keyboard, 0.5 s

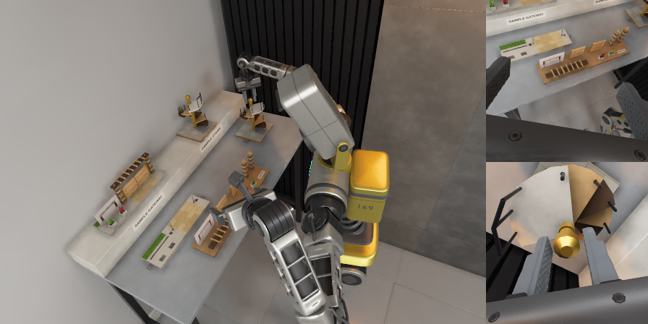R -83 952 1401, 0 100 1, -96 0 -27, 33. L -96 644 523, -42 58 70, 88 6 48, 110. Base. Camera 1153, -9 70 71, 99 12 0

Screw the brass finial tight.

R> q29
